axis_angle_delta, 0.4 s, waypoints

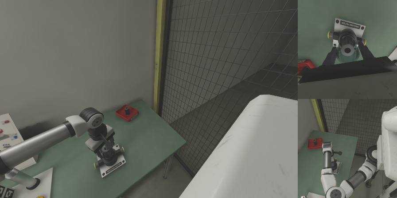R 576 -48 896, 0 0 -100, -38 93 0, 66. Base. Camera 239 -54 1393, 64 -50 -58, -62 -79 0

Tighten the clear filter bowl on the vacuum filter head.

position: 0.0 0.0 0.0; rotation: 0.29 -0.20 0.94 0.2; gripper: 2.6
base: 0.0 0.0 0.0
